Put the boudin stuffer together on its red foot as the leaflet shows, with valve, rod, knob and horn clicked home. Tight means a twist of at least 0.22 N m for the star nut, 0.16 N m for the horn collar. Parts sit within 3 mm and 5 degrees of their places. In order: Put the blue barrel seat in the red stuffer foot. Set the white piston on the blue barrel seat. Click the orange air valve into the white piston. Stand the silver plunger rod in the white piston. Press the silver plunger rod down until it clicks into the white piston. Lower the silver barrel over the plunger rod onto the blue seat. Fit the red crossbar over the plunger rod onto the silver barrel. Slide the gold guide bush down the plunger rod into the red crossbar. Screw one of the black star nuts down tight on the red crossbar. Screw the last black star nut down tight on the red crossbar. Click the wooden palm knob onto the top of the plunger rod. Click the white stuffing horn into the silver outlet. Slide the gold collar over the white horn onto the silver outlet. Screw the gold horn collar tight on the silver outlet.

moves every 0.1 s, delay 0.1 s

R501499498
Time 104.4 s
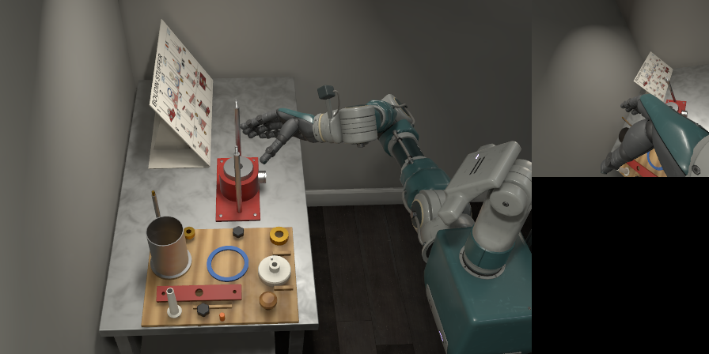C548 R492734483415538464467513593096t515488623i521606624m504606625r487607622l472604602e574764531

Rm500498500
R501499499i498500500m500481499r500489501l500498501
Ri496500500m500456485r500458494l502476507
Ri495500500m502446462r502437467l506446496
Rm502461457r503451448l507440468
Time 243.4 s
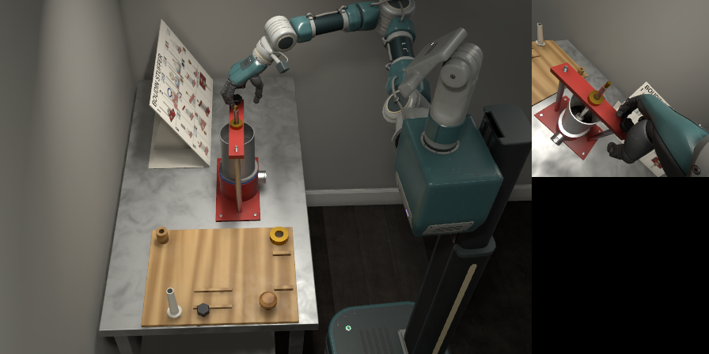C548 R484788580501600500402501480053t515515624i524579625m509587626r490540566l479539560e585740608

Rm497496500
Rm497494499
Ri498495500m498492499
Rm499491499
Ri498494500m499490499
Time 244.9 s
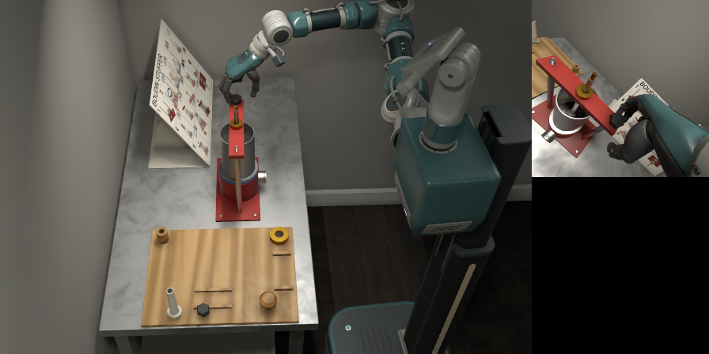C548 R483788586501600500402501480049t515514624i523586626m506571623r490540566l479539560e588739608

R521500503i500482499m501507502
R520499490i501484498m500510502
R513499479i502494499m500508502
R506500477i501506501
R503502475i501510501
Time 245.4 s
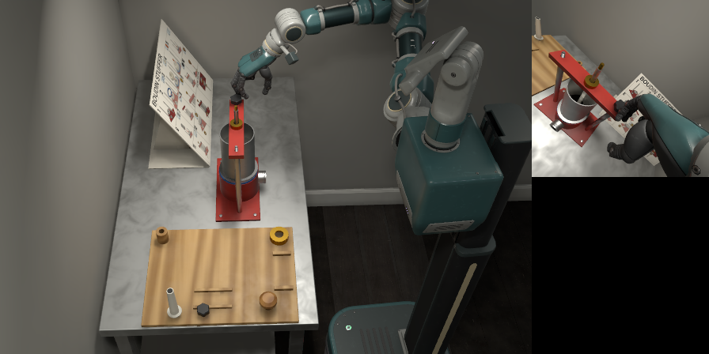C548 R491787585500600501402501482043t515515624i523569624m505576625r490540566l479539560e594734607

R496503476m502506501
R486504481m502510502
R476504490i500502500m502511502
R471504499t500502500i500499500m501506502
R474502509500496499500t500505500i500496500m499500501
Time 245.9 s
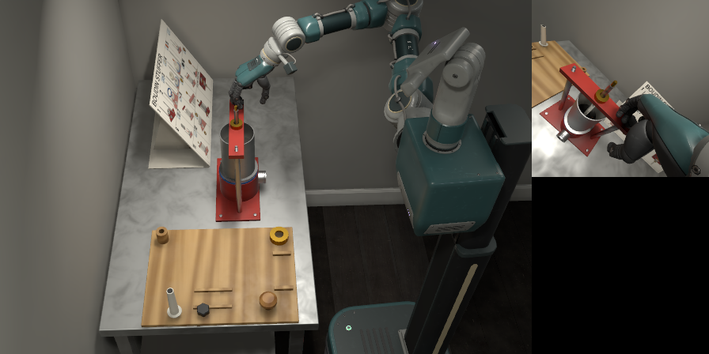C548 R486788575501600500402501480048t515515624i523579625m508577625r490540566l479539560e584740608

R483500516500490500500m499495500
R493498512500491501500t500504500i500499500m499498499
R499498504t501518497i499492499m499492498r500500498l500501498
Rt500500501i500500501m500499500r500500499l500501500
R500499498500500500500t500496501i500500501r500500501l500500501
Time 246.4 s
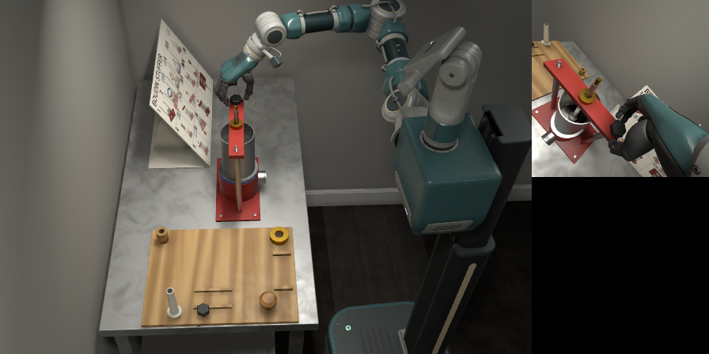C548 R479788581501600500404501471029t516527623i523572625m506571624r490540565l479539559e581744609

Rt499492501r500500501
Rt500501500i500497500m500499501
Rt500506500i500494500m500496501
R501499499i500494500m500495500
R500499499500500499500t500505500i500494500m500494500
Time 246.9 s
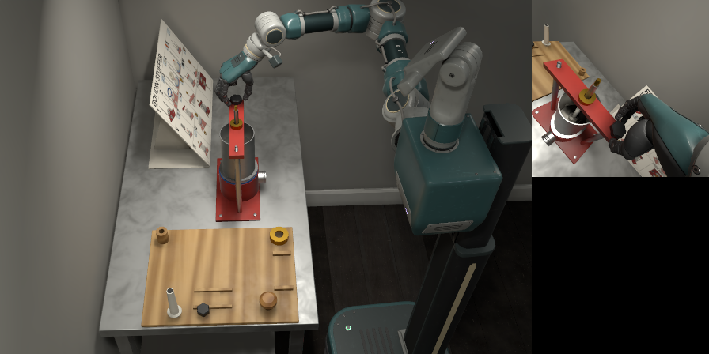C548 R479788581501600500404501471031t515524625i523570626m506571626r490540566l479539560e580744609

Rt500505500i500493500m500494500
Rt500500499i500498500m500497500
Rt500509497i500496498m500497498r500500499l500500499
R502500499500507500500t501520494i499492497m499493496r500500497l500500497
R502499499500514500500t502528491i498487496m499489495l501500497
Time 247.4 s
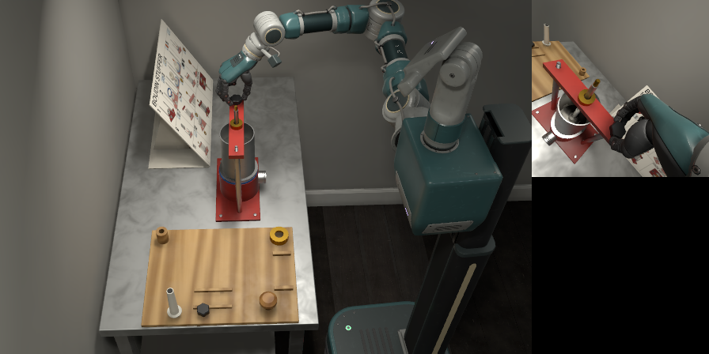C548 R479788581502600500404502472025t515526624i524565625m506567625r490540566l479539559e580744609

R501499499501519500500r500500497
R501499499501520500500t504524492m500488495r500500497l501501497
R501499500501520501500r500500497
R501499500500520500500r500500497l500500498
R501499499500520500500r500500497l500500498
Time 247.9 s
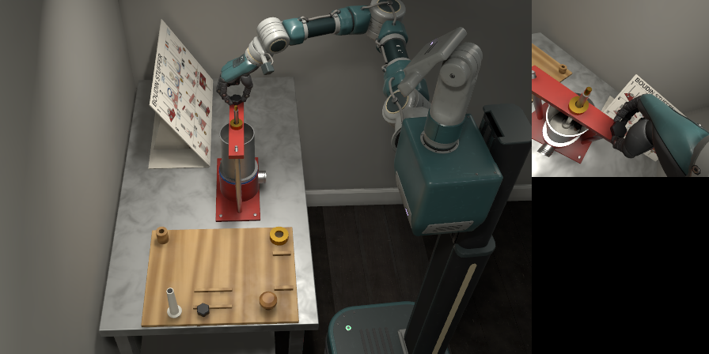C548 R479788581501600500400501505022t514528624i524564625m506567625r490540561l479540555e579744609

R501499499500520500500
R501499499501520500500t505524492i498488496r500501498l500501498
R501499499501520499500
R502499499500520499500
R502499499500520500500t506524492r499501499l500501499
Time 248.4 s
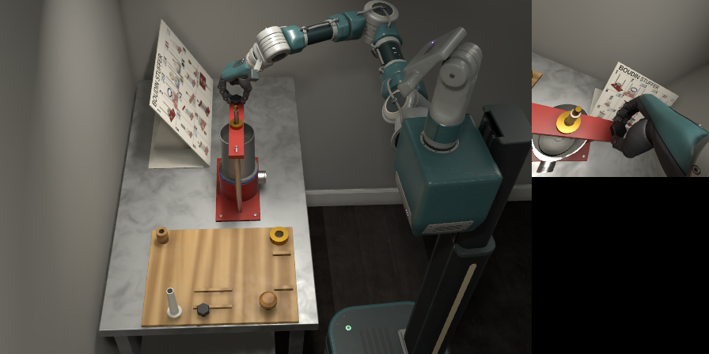C548 R478788581502600500409502540022t513528624i524564625m507567625r490541558l479541552e573749609

R502499499501514500500
hold
Rt507524492m499487495r500501499
hold
hold
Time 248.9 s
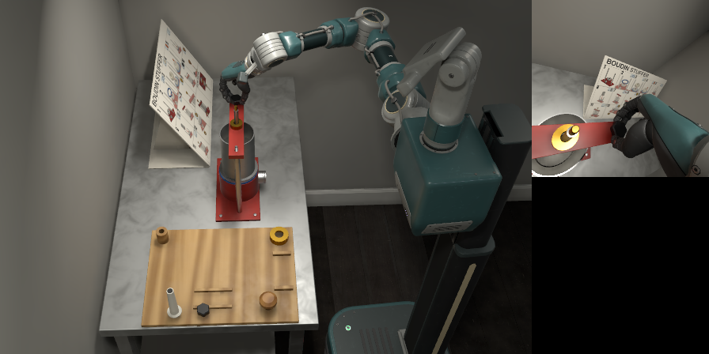C548 R478788581501600500416501554022t514528624i524564625m507567625r490542557l478542551e570752608

R502499499500506500500
R502499499500514500500
R502499499500519499500
R502499499500520499500
R502499499501520499500
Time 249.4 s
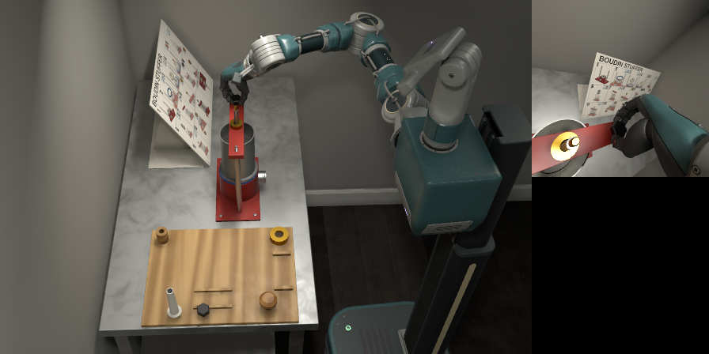C548 R478788581501600499428501570022t513529624i524564625m507567625r490542556l478542551e564758607

R503498499501520499500t509524492r500501499
R503499499500520499500
R503499499500519499500
R503499499500518499500e483498494
R503499498500516499500t506522492m499484494e489485498
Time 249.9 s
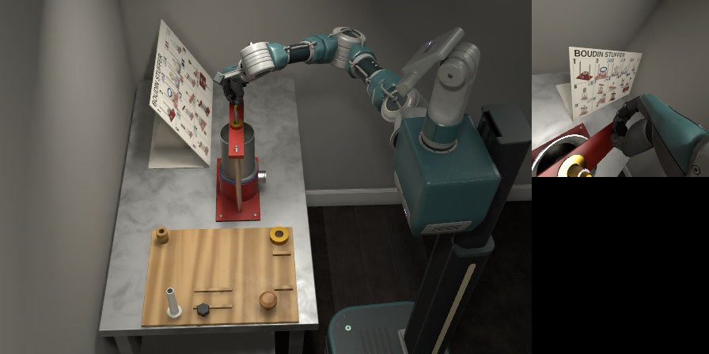C548 R478788580501600500456501590021t515530624i524563625m507569625r490543556l478542551e553764603

R504498499501515499500e492474500
R504499499501515499500
R505499500500516499500
R505498500500513499500t510522492m498482493
R505498500500508499500
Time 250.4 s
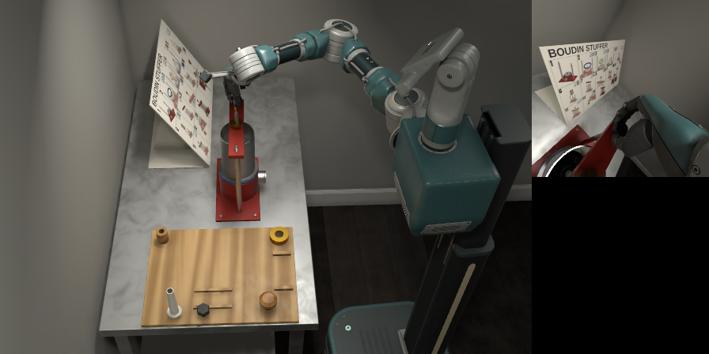C548 R477788580501600500480500598021t512530624i524563625m508570626r490543556l478542551e549753602

hold
hold
R505499500500507499500t512522492
R505498500500512499500e495475496
R506498500500510499500e498478498
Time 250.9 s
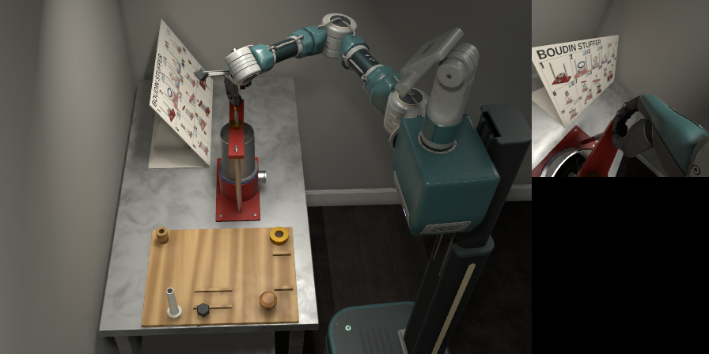C548 R477788580501600500488500599021t513530624i525562625m508570626r490543556l478542551e548748601

hold
Rt512523491
hold
Rt510517495i498492498m498486495
R506498499t503506499i499497500m499495499
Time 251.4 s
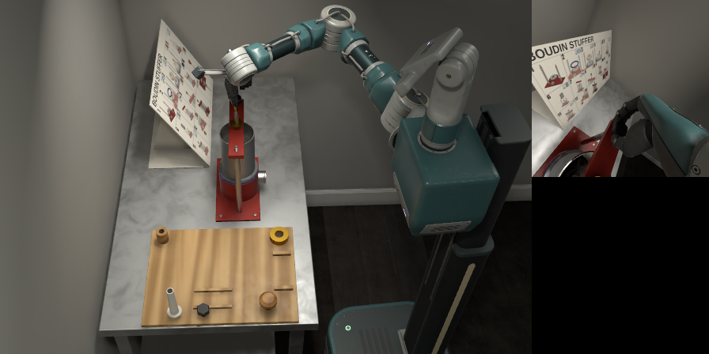C548 R477788580501600500493500600022t514530624i525563625m508570626r490543556l478542551e548746601

Rt500499500i500501500m500501500
R505498499t499499500
Rt499498499i499502499m500501499
Rt500498499i498501499m500501499
Rt500494500i498504499m500505500r500499501l500499501
Rt501489501i499509500m499507500r500499502l500500503
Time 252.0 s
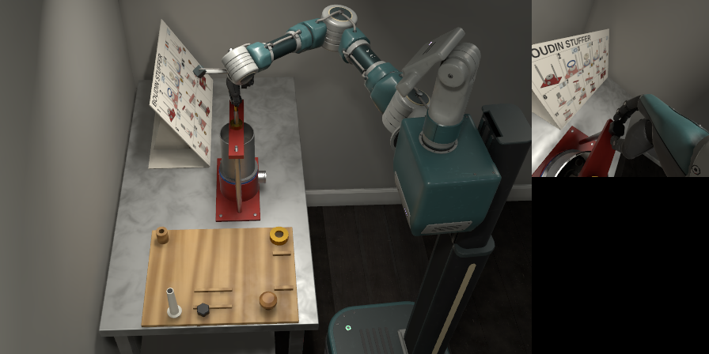C548 R479788581501600500495500600030t514526624i525568625m508573626r490543556l478542551e548745601

Rt501491501i498510500m498504500r500498506l500499503
Rt501496500i499505500m499500499r500499504l501497504
Rm499498500l501498505
R501497499i500499500r500500502
R499487499500499501500l500501503e500493499
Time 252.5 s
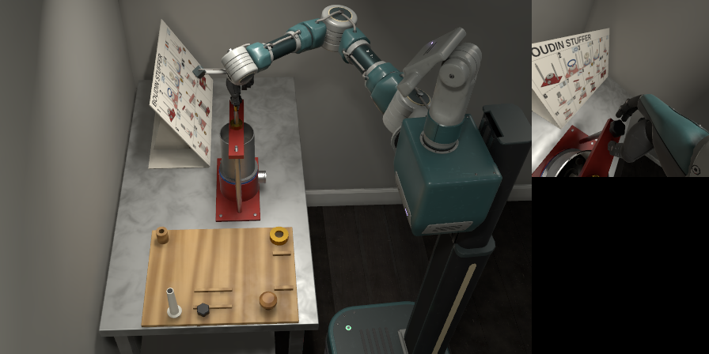C548 R478788581502600500495500600045t515517624i524577625m507577625r490541561l479539557e547745601

R495476496500497501500r500500502l500500502e498485497
R487468485498491497500r500500502e488480491
R480467473497484493500r500500502e478477484
R476474461496479490500r500500502e475471479
R477483454495476488500e474468474
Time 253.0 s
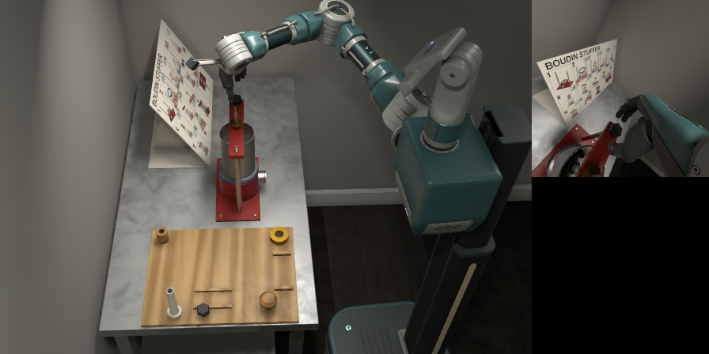C548 R472775573508600497478504598044t515517624i523577625m506576626r490541565l478539560e539734594

R479491451495473488500e475475474
R481497451494472488500
R484503452494471488500
R487507453494470488500
R490509454494470489500
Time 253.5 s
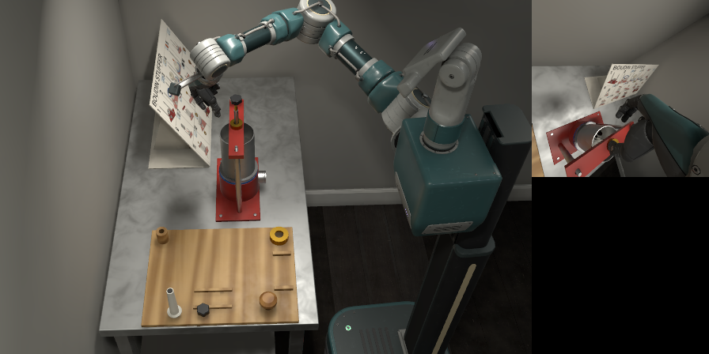C548 R462773548533595498437523574044t515517624i523576625m506576626r490541565l478539560e526727580

R491511456493470490500e481502480
R493513458493470491500e483503481
R494514459493470492500
R495516459493470493500
R496516460492470493500
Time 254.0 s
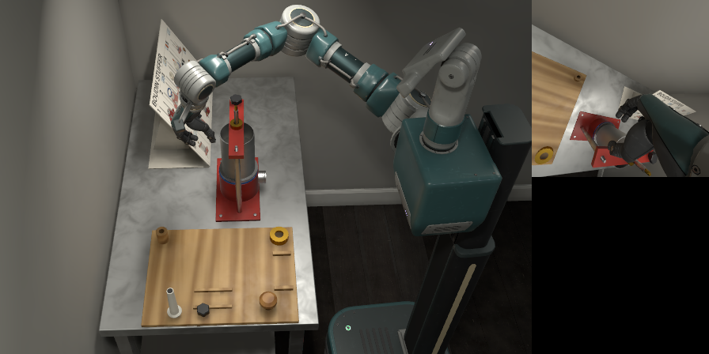C548 R457779526547588510414543528044t515517624i523576625m506576626r490541565l478539560e516729570

R497517461492469494500
R498518461491469495500
R499520461491469496500
R500521461490470497500
R501521462490470499500
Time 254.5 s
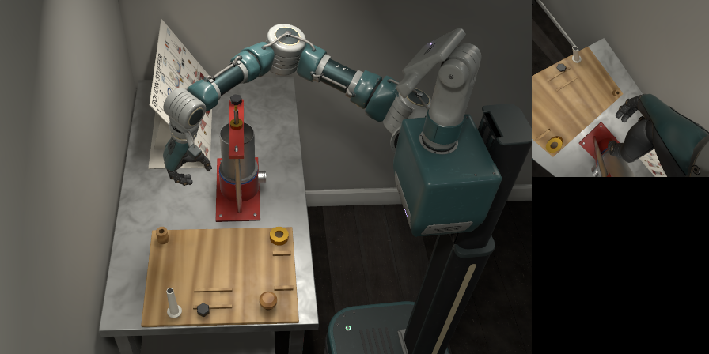C548 R455789506547585524420552472044t515517624i523576625m506576626r490541565l478539560e509738561

R502522462489470500500
R502524461489470501500
R502526460488470501500
R503528460487470503500e492525484
R504530460486471504500e494525485
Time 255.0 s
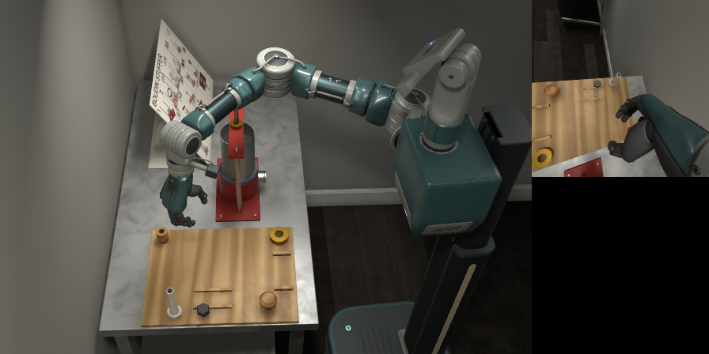C548 R455802486532591528449541424044t515517624i523576625m506576626r490541565l478539560e504750552

R504532460485473505500
R504534460485474506500
R504536461486477507500
R505537461487480508500
R505539464488483508500
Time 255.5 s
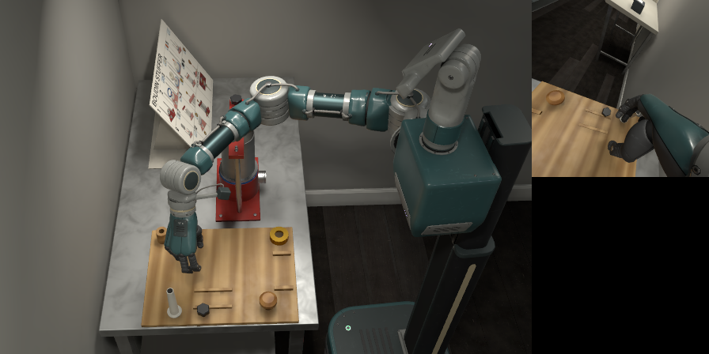C548 R456820465512598514488515402044t515517624i523576625m506576626r490541565l478539560e502766543

R505540469489485507500e503531481
R504537478492490505500
R502533486495494504500
R501526493497497502500
R501519498
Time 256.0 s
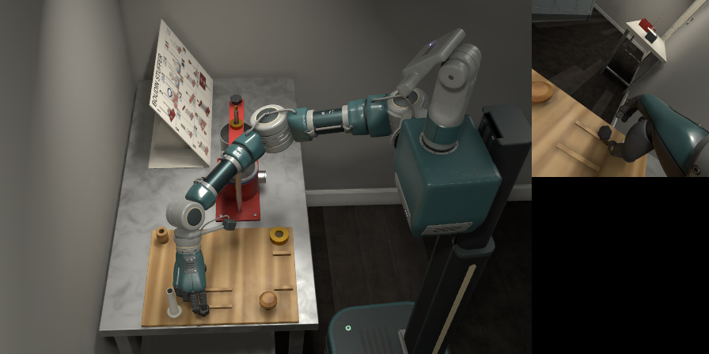C548 R456840452501600500508500400044t515517624i523576625m506576626r490541565l478539560e504779536

R501509499
hold
R501499499
hold
hold
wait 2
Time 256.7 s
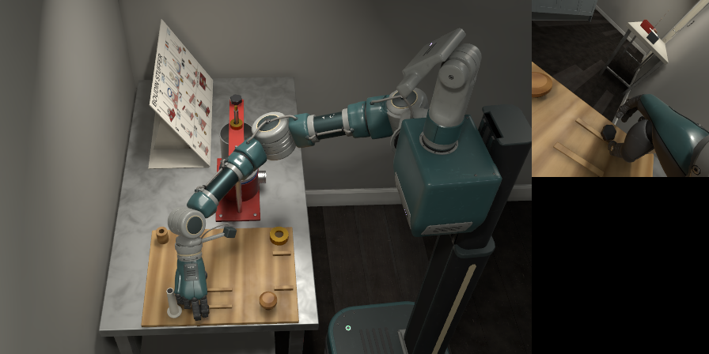C548 R456844452501600499508499400044t515517624i523576625m506576626r490541565l478539560e504781535

R501500500
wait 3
R503508501501500500500
R505516501502499500500t500502500i500498500m500497499
R504518501t500504500i500496500m500494499
R502514500t500504500i500496500m500495500
R501508500t500504500i500496500m500496500
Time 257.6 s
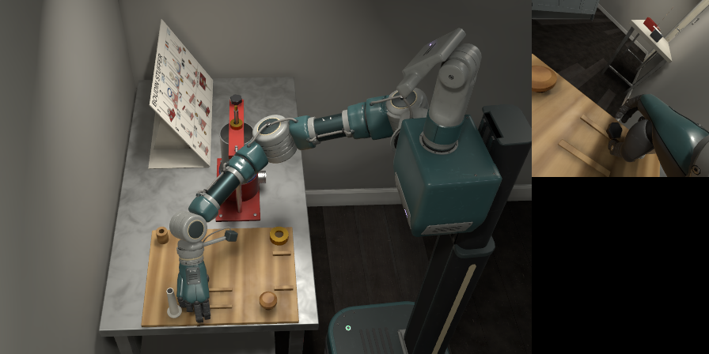C548 R457850453502600501509501400038t515520624i523574625m506572625r490541565l478539560e505784534

Rt500503500i500496500m500496500
R501500499t500503500i500496500m500495500
Rt500503500i500496500m500501500
Rt500504500i500496500m500501500
Rt500504500i500501500
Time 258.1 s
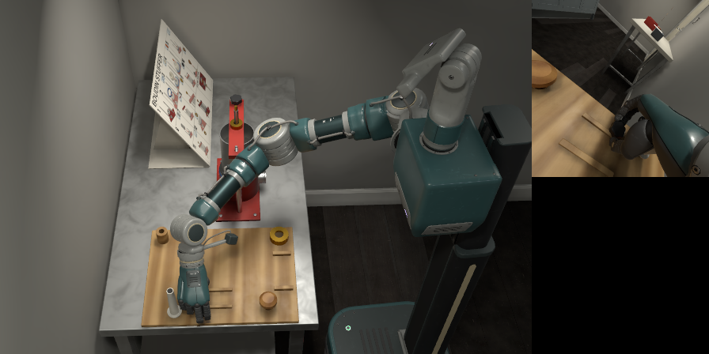C548 R457851452501600501509501400029t515524624i524569625m506569625r490541565l478539560e506785533

Rt500499500i500499500
Rt500504499i500496499m500497499l501500499
Rt501510497i499493498m500494498r500500497l501500497
Rt501513497i499492498m500493498
R501497500r500500497l501500497
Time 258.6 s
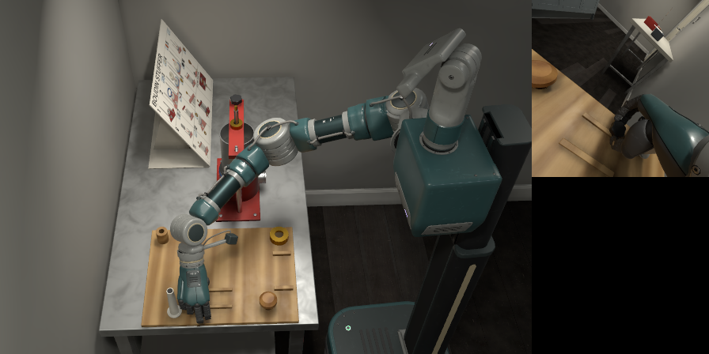C548 R457851452501600501509501400026t515527624i524568625m506568625r490541564l479539558e506785533

R502487500r500500497l501500497e497491504
R502475500
R501464500i499492498r500500497l500500498
R502459500l500500498
R504457507500502500500r500501497l500501498
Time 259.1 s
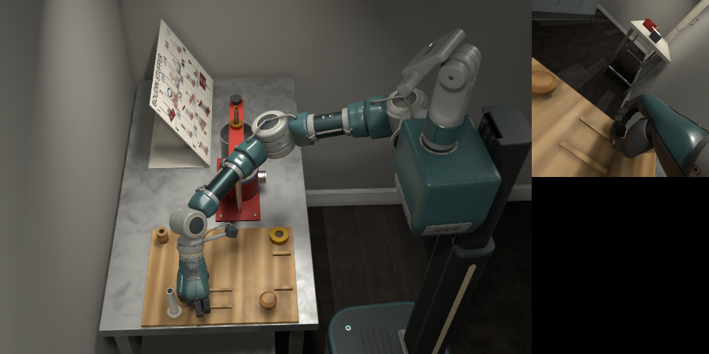C548 R457840453501600501509501400025t515528624i524567625m506568625r490540559l479539554e504778537

R507457517500505500500e500476529
R509458528500510500500
R511460536500515500500r499501499l500501499
R512463539500519500500
R512464540500522500500
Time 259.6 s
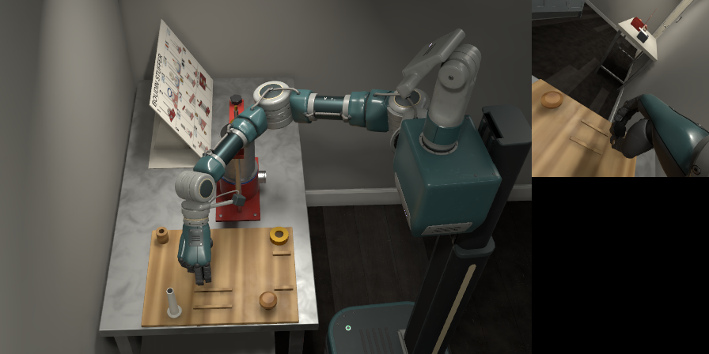C548 R461818466501600501491501400025t515528624i524567625m506568625r490542557l479541552e507765559

R512465539501524499500i499493499r500501499l500501499
R512466539501525499500e523475540
R512468537500525500500
R512469537500525500500
R511470537501526499500
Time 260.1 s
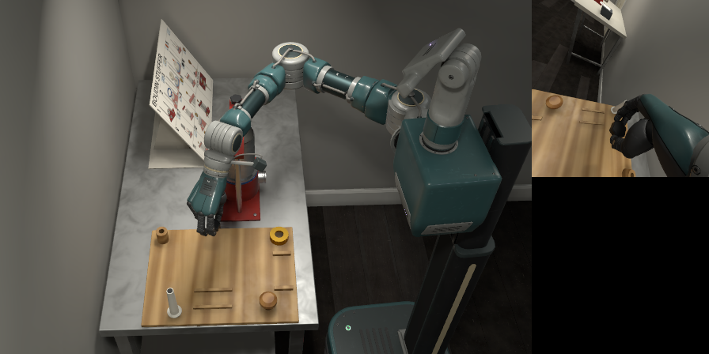C548 R467801487500600501449501414025t515528624i524567626m506568625r490543556l478542551e520754580

R511470538501526499500
R511471539500525500500
R512471540500525500500
R513471543501525500500
R513473545501524500500e532489521
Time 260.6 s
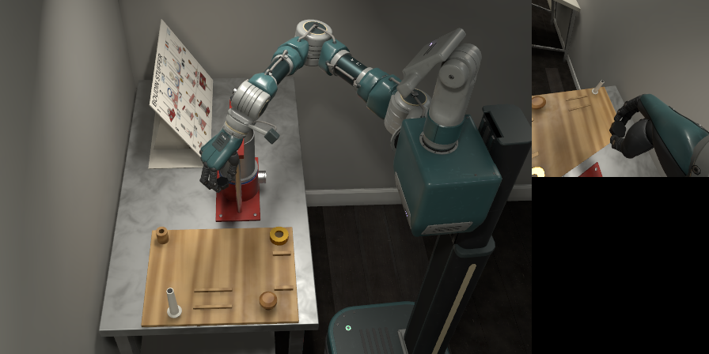C548 R473785508501600500416501446025t515528624i524567626m506568625r490543556l478542551e535748593

R513478546501522500500
R513485546500519500500
R512496540500514500500
R510505532501510499500
R506511518501505499500
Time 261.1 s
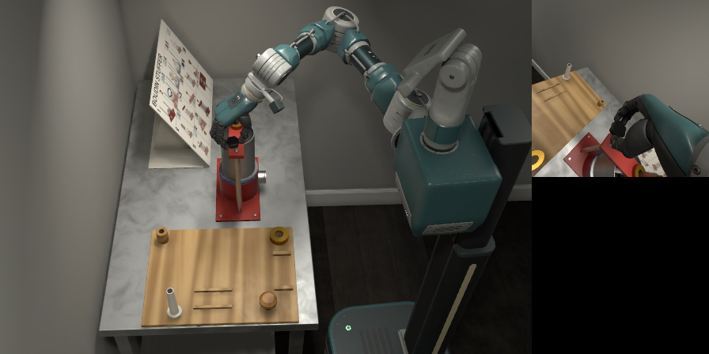C548 R479778532500600500403500478025t515528624i524567626m506568625r490543556l478542551e551748603

R503513507
R501510501
hold
hold
hold
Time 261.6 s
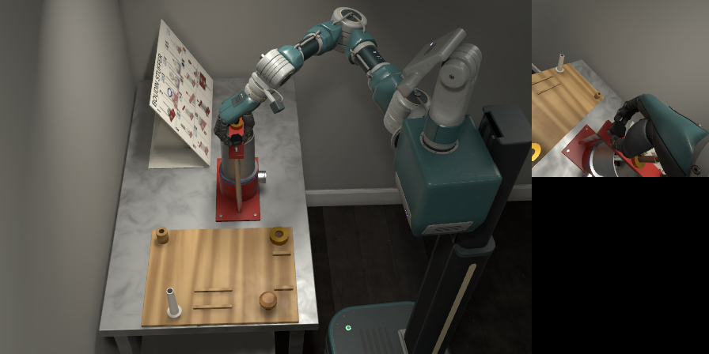C548 R480783535501600501402501480025t515528624i524567626m506568625r490543556l478542551e554749604

hold
R501502498498500503500
R501505498496500505500
R502508499
R502507499
R501508499
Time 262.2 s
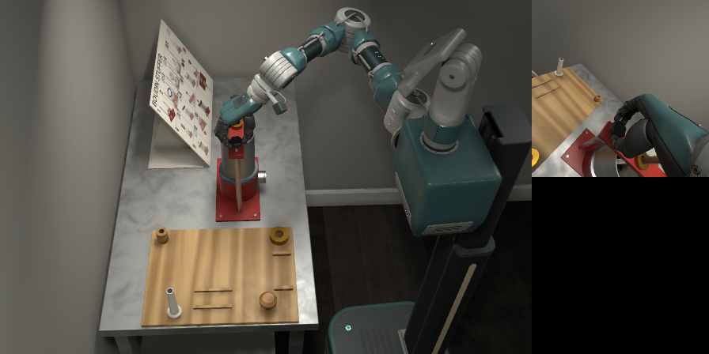C548 R480785535497600497402496480025t515528624i524567626m506568625r490543556l478542551e557750605

R501507499
R501504499499500501500
hold
R502500499500500500500
hold
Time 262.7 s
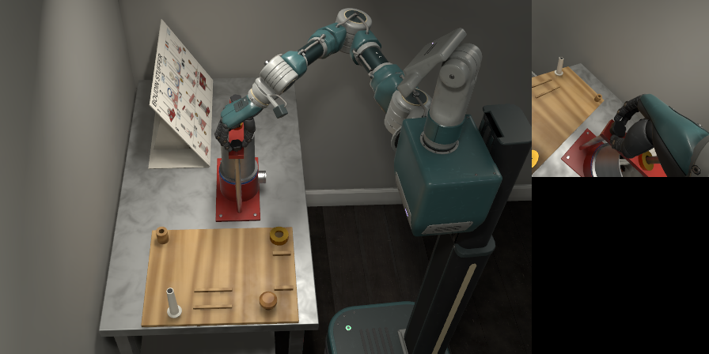C548 R479787535496600496402495480025t515528624i524567626m506568625r490543556l478542551e558751605

hold
R500500506502500497500t501508498i499495498m500496498
R500499514504501495500t500503500i500498500m500498500
R506499519t499499500i500499500m499500500
R516498519t499498500i499500500m500503501
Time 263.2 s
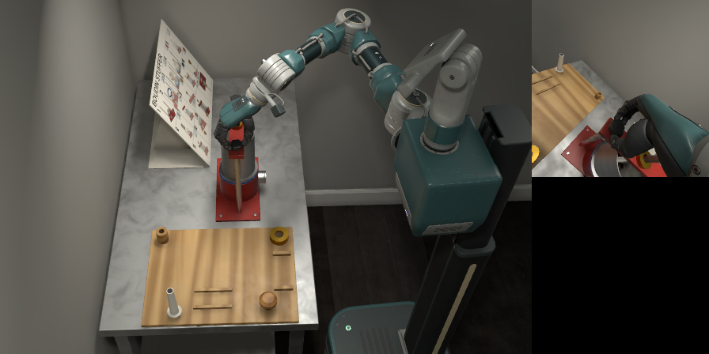C548 R479787538501600500402501481025t516528624i524570626m507566625r490543556l478542551e559751605

R525499510t499496500i499498499m500504500
R528499499t500496500i499496499m500504500
R524499485t500494500i501498499m500506500r500499501l500499501
R517499475t500490500i502506499m500509500r500497503
R509500472i502511499r500498506l501498505
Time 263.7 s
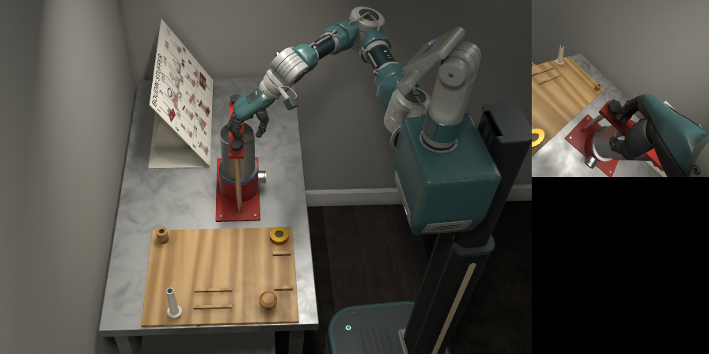C548 R490787541500600500402500482035t515522624i522570625m506574625r490542557l478541551e565751607

R503502473i502512500l501499504
R493504478t500497500m502509502r500500503
R484504485i500500501m502512503r500500502l500500502
R480504497i499497501m501514504r500500502e489497496
R482503508i499497500m500515503r500500502l500500502
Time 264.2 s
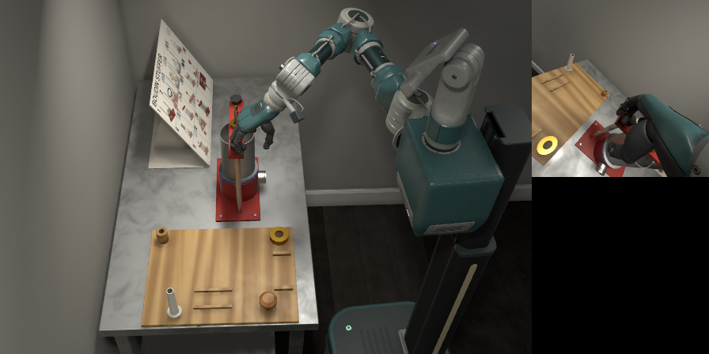C548 R489787530500600500402500481049t515514624i524582625m507575624r490540563l479540556e556750604

R489502514m499510502r500500502l500500502
R496500517r500500502
R499499516m499499500l500500501
R499499515m500494499l501500501
R502499516i498495500m500493499
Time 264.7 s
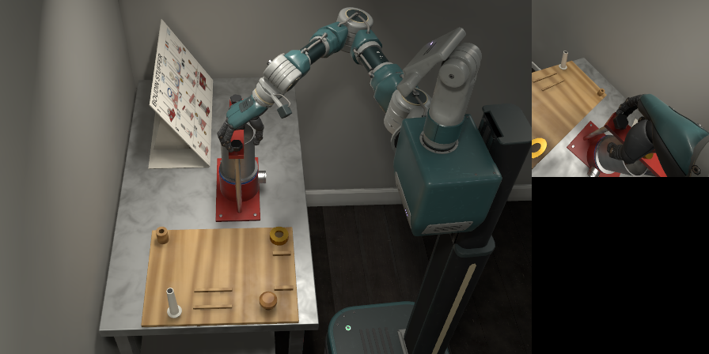C548 R484787537501600500402501480056t515514624i525584625m507587626r490540566l478540559e560751606

R508499515i498493500m500494499
R517499509i498490500
R522499500i499487500
R520499487i500486500
R514499475i501487499
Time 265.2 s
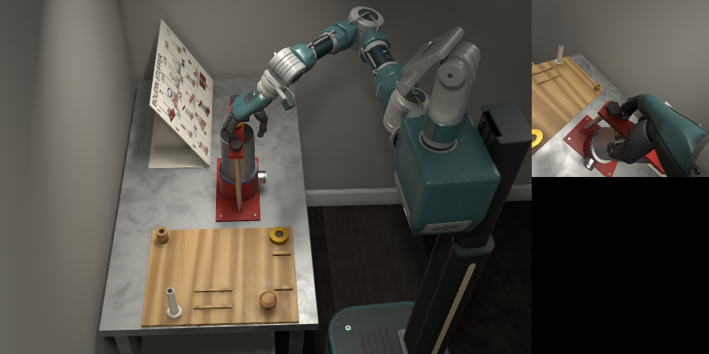C548 R489787544501600500401501483051t515514624i521580625m507579625r490540566l479539559e568751608

R507500470
R501502472i502501500
R493503476i502506501m502508502
R484504484i501507501m502512503
R481504497m501514503
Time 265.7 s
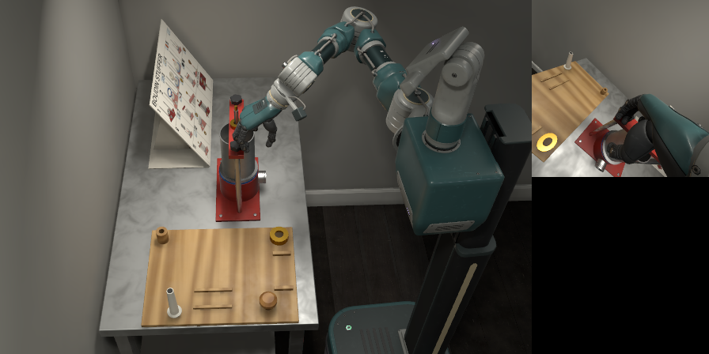C548 R490786531500600500402500481044t515514624i524576625m506570623r490540566l479539559e557750605

R483503508m501514503
R490501514m500508501
R496499517m499503501
R498499516m498498500
R498499515m498496500
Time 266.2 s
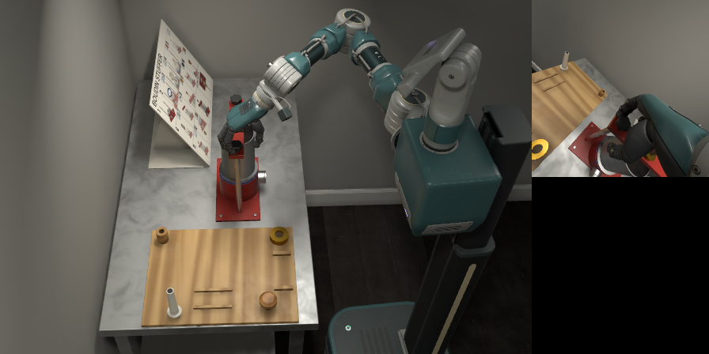C548 R484788536501600500402501481056t515514624i525582626m507587627r490540566l479539559e559751605

R502499516m499495499
R509499516i498493500m500495499
R517500509i498490499m500496499
R522500499i499488499
R520500486i500486499
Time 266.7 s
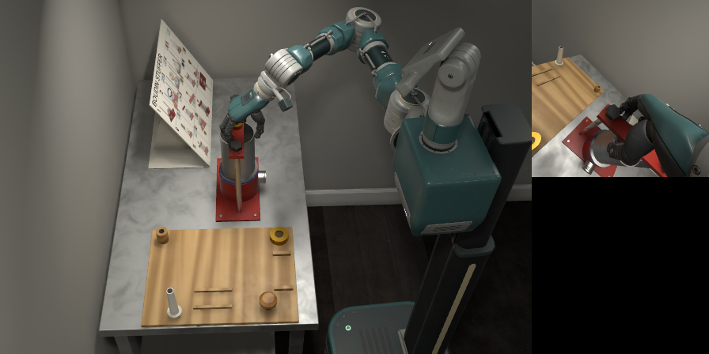C548 R487788544500600500402500482054t515514624i522586625m506580625r490540566l479539559e567752608

R514499475i501489499
R506500470i502497500
R501502473i502501500
R494503476i502505501m502508502e480496494
R485504484i501506501m502512503
